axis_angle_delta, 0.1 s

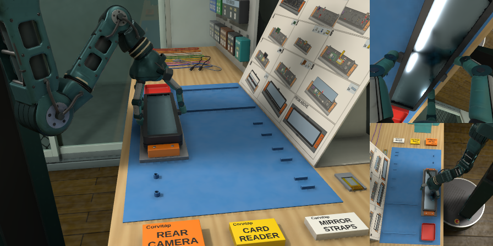R 191 264 49, 1 0 -100, -87 -48 -1, 117, tips 0 -81 151, 50 29 153, -53 31 153. Base. Camera 594 -423 370, -37 83 -41, 92 40 -2

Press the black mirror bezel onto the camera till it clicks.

position: 0.0 0.0 -1.0; rotation: -0.85 0.52 0.01 0.6; gripper: 10.2; thumb: -0.1 5.5 -0.1; index: -2.4 -3.1 -0.6; middle: 3.3 -3.4 -0.8
base: 0.0 0.0 0.0
